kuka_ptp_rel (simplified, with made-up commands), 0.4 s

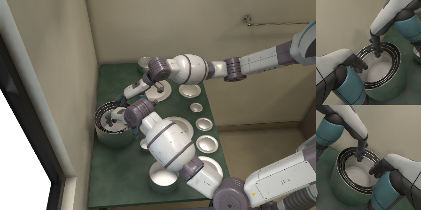R joints 52 28 -31 95 29 -76 22, 800 -165 130, 2 4 -100, 99 17 2, 119, tips 21 -14 152, 30 130 154, 6 130 154. L joints 61 13 -40 82 34 -72 8, 825 -39 131, 0 -4 -100, -86 51 -2, 119, tips 21 14 152, 30 -130 154, 6 -130 154. Torso joints 525. Base. Camera 607 755 1141, 6 -69 -72, -100 -9 0

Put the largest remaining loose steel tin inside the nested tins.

R: PTP_REL {A1 -0.11, A2 -0.42, A3 -1.36, A4 7.57, A5 -0.26, A6 -5.80, A7 3.77}
L: PTP_REL {A1 -2.68, A2 5.62, A3 1.55, A4 11.60, A5 1.07, A6 -5.39, A7 4.55}
